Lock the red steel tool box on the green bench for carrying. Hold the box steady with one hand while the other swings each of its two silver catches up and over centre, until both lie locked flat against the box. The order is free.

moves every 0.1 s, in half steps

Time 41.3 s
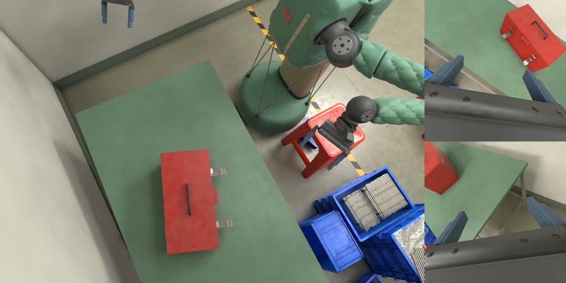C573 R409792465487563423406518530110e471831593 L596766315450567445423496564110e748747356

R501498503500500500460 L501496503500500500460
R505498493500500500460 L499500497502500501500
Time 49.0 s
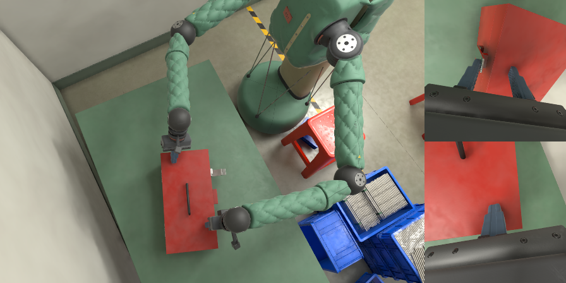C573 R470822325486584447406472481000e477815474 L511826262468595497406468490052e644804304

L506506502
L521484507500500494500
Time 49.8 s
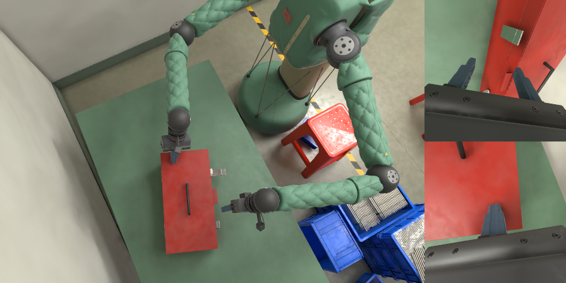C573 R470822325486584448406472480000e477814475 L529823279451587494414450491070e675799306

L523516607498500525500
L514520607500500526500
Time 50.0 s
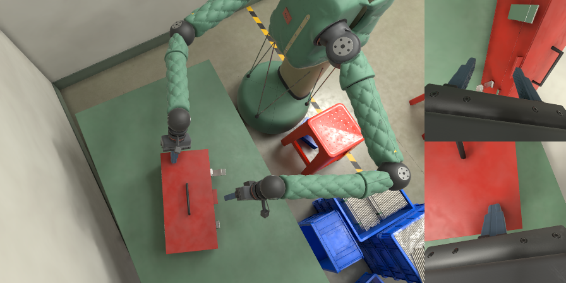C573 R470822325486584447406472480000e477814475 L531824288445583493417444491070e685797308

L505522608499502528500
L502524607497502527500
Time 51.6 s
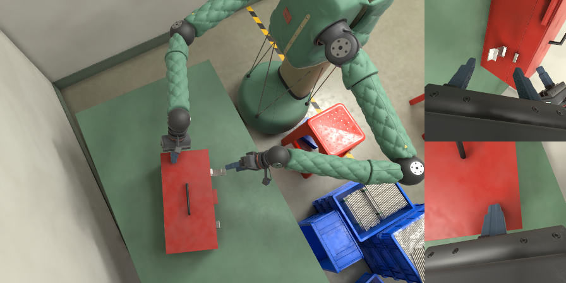C573 R470822325486584448406472480000e477814474 L530833320424565492436424493070e697792312

L480526496498500506500
L456548492497502512500
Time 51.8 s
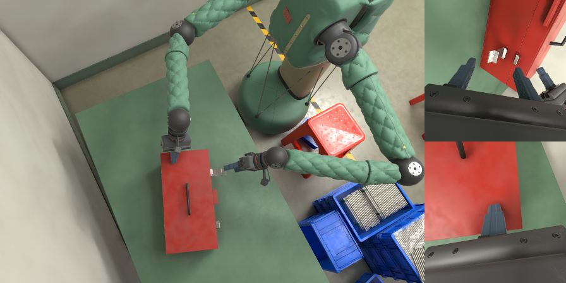C573 R470822325486584448406472480000e477814474 L527836319422562492438422494070e696793312

R501522503 L440538493498502514500e450546486
L440500495498500514500e451538487
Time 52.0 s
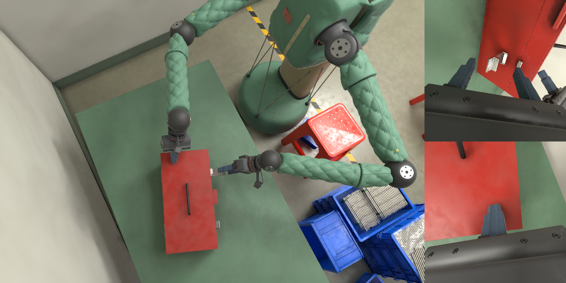C573 R470822325486584448406472480000e477814474 L521840318419558492442419494070e692798311

L455464499497500512500e461524490
L473444502e471506492
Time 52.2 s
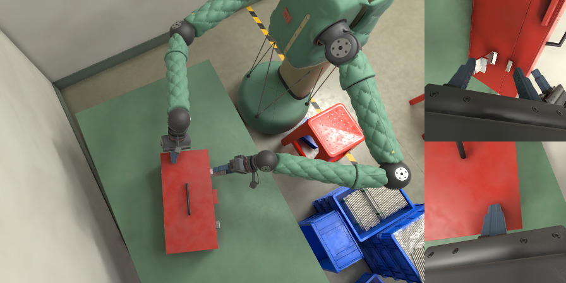C573 R470822325486584448406472480000e477814474 L517837318417556492445417495071e688800310

R504522502 L478444500502500490500e457506489
L472454499504500476500e431522484
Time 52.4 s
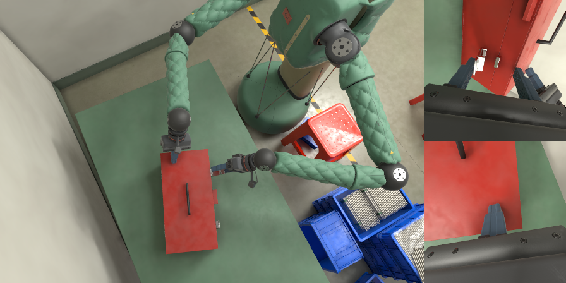C573 R470822325486584447406472480000e477814474 L514830317420560492440420494071e685800309

L468470500503500467500e414526482
R501522503 L466482499503500462500
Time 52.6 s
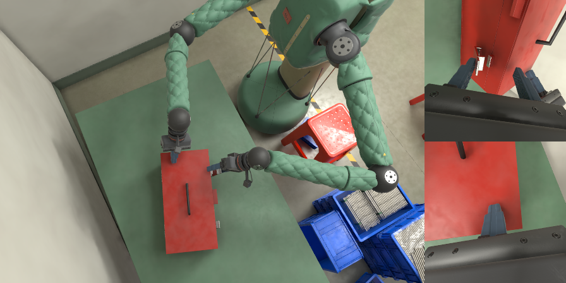C573 R470822325486584447406472480000e477814474 L511828317426567493433426493070e676803307

L471490501503500460500
L478496502503500460500
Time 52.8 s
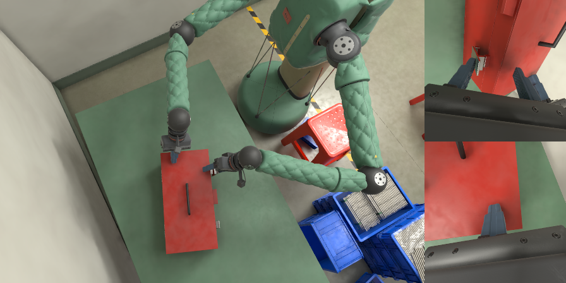C573 R470822325486584448406472480000e477814474 L508827317440580494421440492070e666804305

L482498501503500462500
R504522502 L487498501502500464500
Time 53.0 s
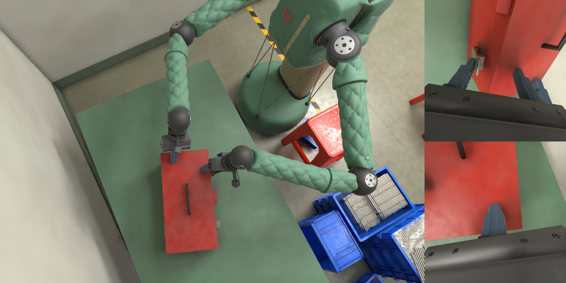C573 R470822325486584447406472480000e477814474 L506827316449586495415448492070e657805304

L492498503502500468500
L497502503503500473500
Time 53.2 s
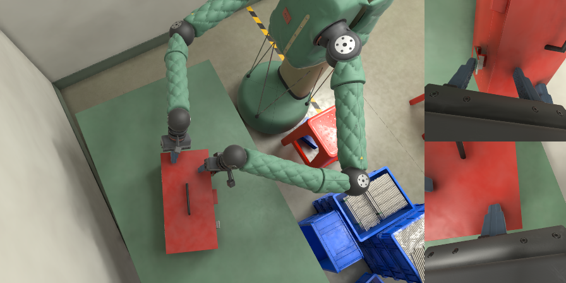C573 R470822325486584447406472480000e477814474 L505827316461592496408461491070e649805304

L501510503502500479500
L502516501502500486500
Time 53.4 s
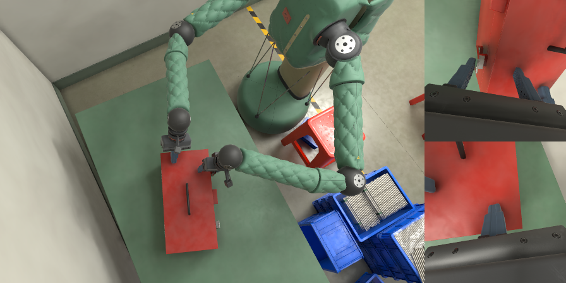C573 R470822325486584447406472480000e477814474 L505827317467594497406467491071e645805304

L501524503500500489500
L499532502
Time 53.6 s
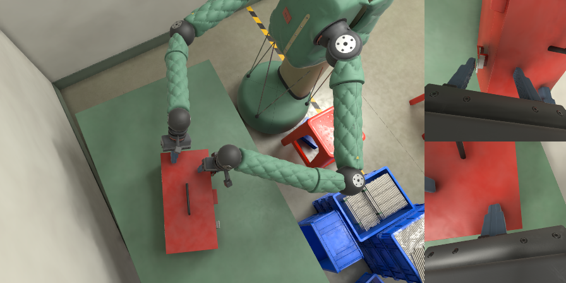C573 R470822325486584447406472481000e477814474 L505827317468595497406468491071e644805304

hold
R502522501 L499532502501500492500
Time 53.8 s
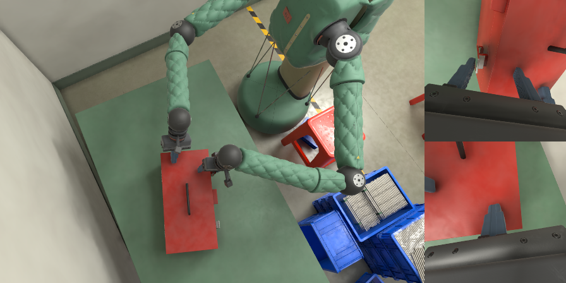C573 R470822325486584447406472481000e477814474 L505827317467594496406467491071e644805304

hold
hold
L497530501502500490469
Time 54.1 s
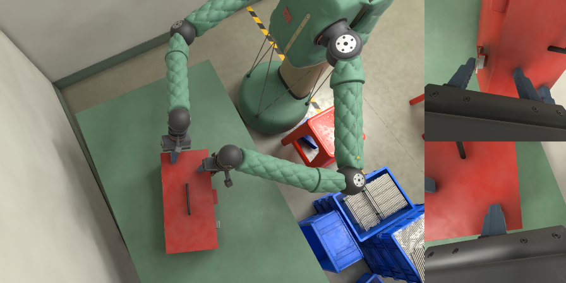C573 R470822325486584447406472480000e477814474 L505827317467594497406466491071e644805304

L495530502
L493530501
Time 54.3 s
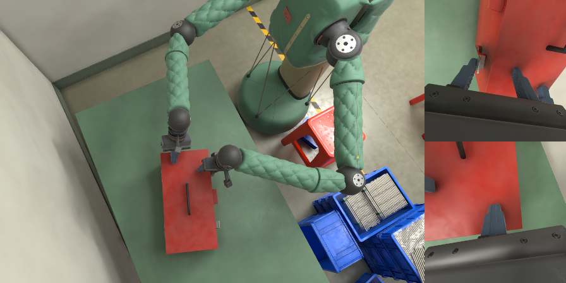C573 R470822325486584447406472480000e477814474 L504826317466594497406466491062e644805304

R501522503 L497532501
hold
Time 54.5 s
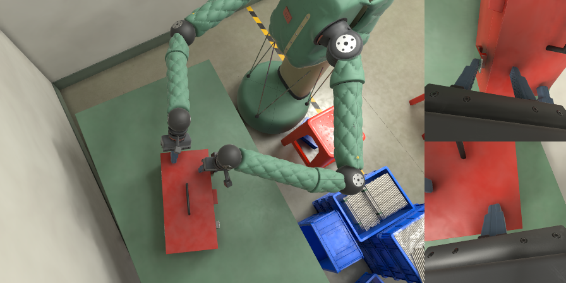C573 R470822325486584447406472480000e477814474 L505826317467594497406467491058e644805304

R504522502
hold
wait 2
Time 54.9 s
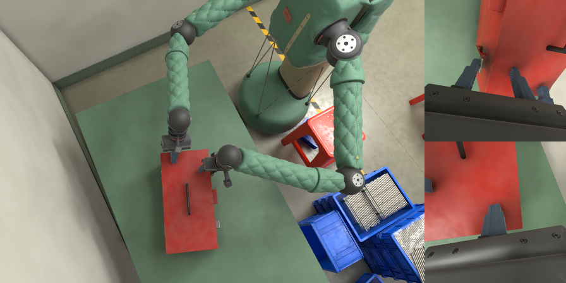C573 R470822325486584447406472481000e477814474 L505826317467594497406467491057e643805304

R504476502503498497540 L506508502499500491516
R503432503503498497540 L518478503
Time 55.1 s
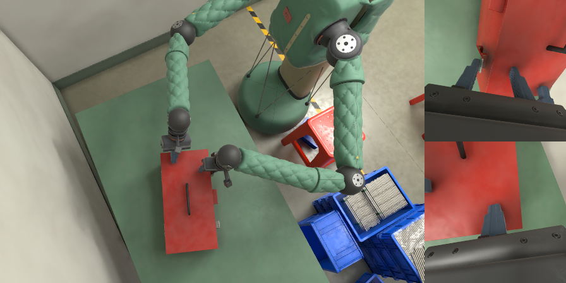C573 R470821325487584448406473480000e477813473 L505826316468595497406468491049e644805304

R505398509501500498540 L534448506499500502500
R511388522500500500540e499448487 L554412511498500516500e557468498
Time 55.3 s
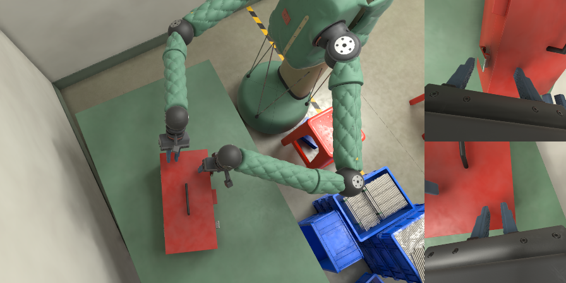C573 R469812324487585449406474480032e476807473 L507823316468595497406468491073e646803304

R517390537500500500540e499460493 L569410516497500523500
R516402545500500500540e493460501 L575424513497500523500
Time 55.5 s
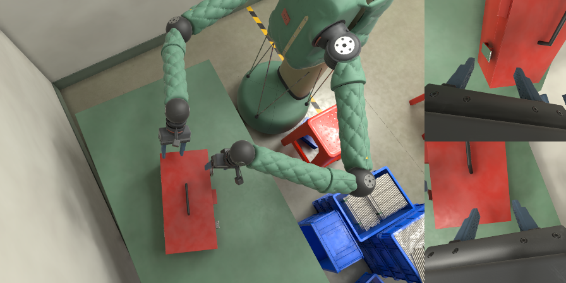C573 R471800328487585448406473480071e475802473 L514813317460592496409460491073e656799303

R510424545500500500539e492472510 L570446509499500519500
R505442541 L560464507500500515500
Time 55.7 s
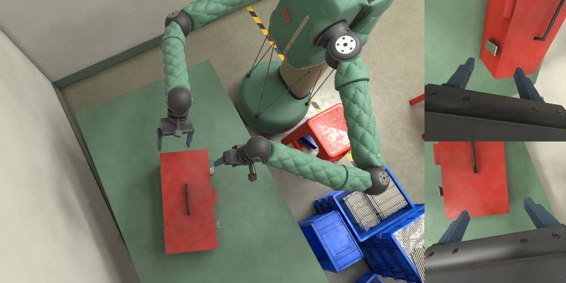C573 R472791333487585448406473480110e473798476 L522806318453588495412453492073e666796304

R504460532 L545478506499500513500
R506472526 L533486505499500508500
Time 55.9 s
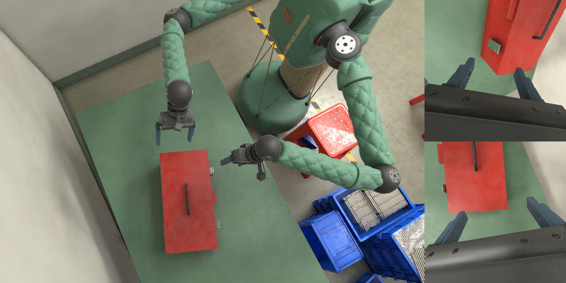C573 R472787336487585448406473480110e472797478 L528804319449586494415449492073e675794306

R505484515 L517492505500502504500
hold
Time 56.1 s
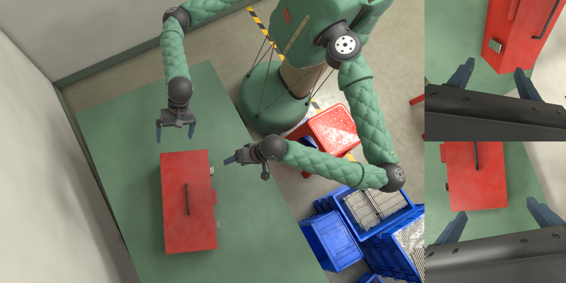C573 R473785338487585449406473480110e471796478 L529803319448585494415447492073e678793306

hold
hold
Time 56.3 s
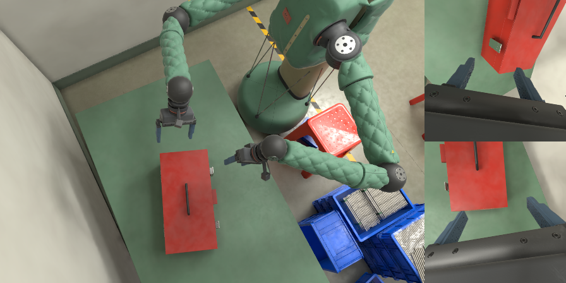C573 R473785338487585449406473479110e471796478 L530803319447585495416447492073e678793306

hold
hold
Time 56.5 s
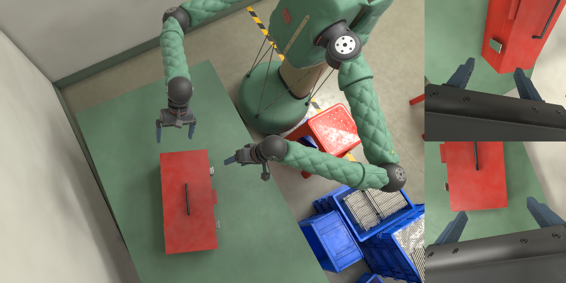C573 R473785337487585449406473479110e472796478 L530803319447585495416447492073e678793306

L502496505
hold
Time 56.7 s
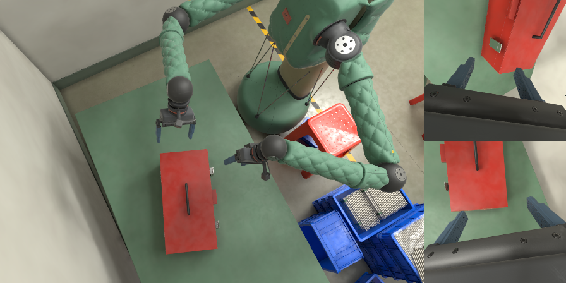C573 R473785338487585449406473479110e471796478 L530803319447585495416447492073e678793306

R503498503
hold
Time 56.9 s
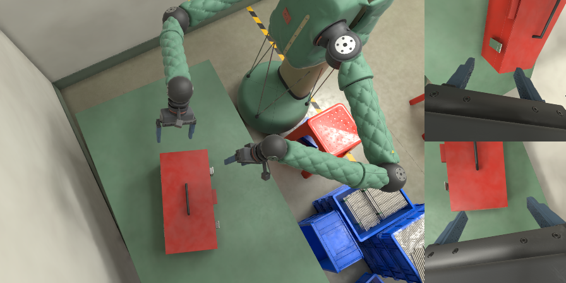C573 R473785338487585449406473480110e471796478 L530803319447585495416447492073e678793306

hold
hold
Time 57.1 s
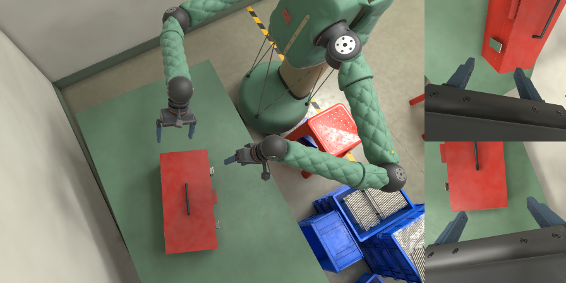C573 R473785338487585449406473480110e471796478 L530803319447585495416447492073e678793306

hold
hold
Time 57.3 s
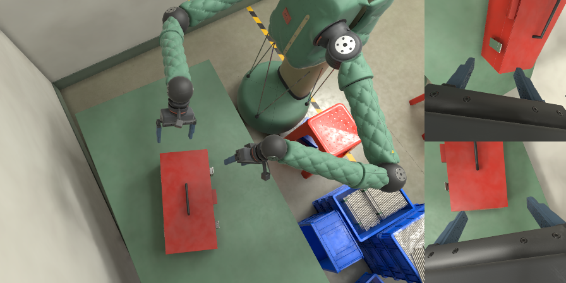C573 R473785338487585449406473480110e471796478 L530803319447585495416447492073e678793306

hold
hold
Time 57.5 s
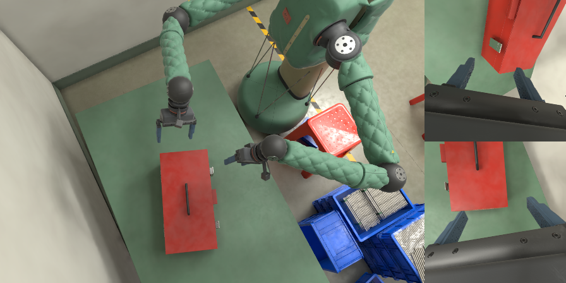C573 R473785338487585449406473480110e471796478 L530803319447585495416447492073e678793306

R501496503
done
